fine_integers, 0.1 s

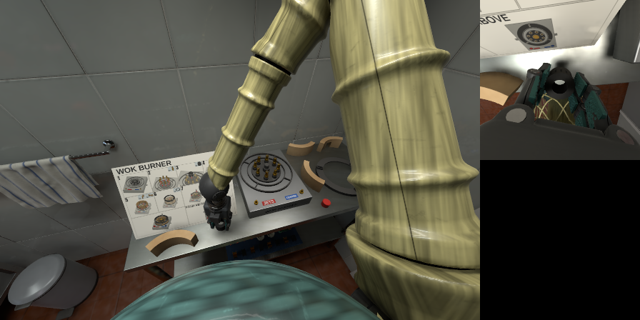R 425 16 79, 1 0 -100, -29 -96 -1, 44. Base. Camera 132 -12 679, 71 -11 -69, -16 -99 0
42523,1633,7855,-31024,4643,-153,4399,0,0,0

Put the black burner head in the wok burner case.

43666,424,13440,-31019,4643,-104,3414,-1,0,-2
